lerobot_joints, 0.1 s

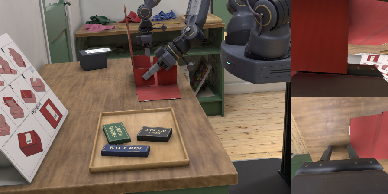R joints 7 43 -11 97 -20 37 1, 478 -309 13, 0 0 -100, 0 100 0, 50. L joints -59 76 -55 128 -4 -42 48, 502 120 45, 79 0 -61, -1 100 0, 2. Torso joints 490. Base. Camera 541 1457 407, -2 -95 -31, -100 4 -6
{"right_j1.pos": 6.7, "right_j2.pos": 42.7, "right_j3.pos": -11.0, "right_j4.pos": 97.0, "right_j5.pos": -20.2, "right_j6.pos": 37.4, "right_j7.pos": 1.2, "right_grip.pos": 45, "left_j1.pos": -59.4, "left_j2.pos": 75.7, "left_j3.pos": -54.9, "left_j4.pos": 127.6, "left_j5.pos": -4.0, "left_j6.pos": -41.7, "left_j7.pos": 47.9, "left_grip.pos": 2, "t1.pos": 490.0, "forward.pos": 0.0, "left.pos": 0.0, "turn_left.pos": 0.0}

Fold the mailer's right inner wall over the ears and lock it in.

{"right_j1.pos": 7.8, "right_j2.pos": 42.1, "right_j3.pos": -9.6, "right_j4.pos": 97.1, "right_j5.pos": -19.1, "right_j6.pos": 37.9, "right_j7.pos": 0.1, "right_grip.pos": 45, "left_j1.pos": -58.8, "left_j2.pos": 76.1, "left_j3.pos": -54.3, "left_j4.pos": 127.2, "left_j5.pos": -4.6, "left_j6.pos": -41.5, "left_j7.pos": 47.9, "left_grip.pos": 0, "t1.pos": 489.4, "forward.pos": 0.1, "left.pos": 0.0, "turn_left.pos": 0.0}
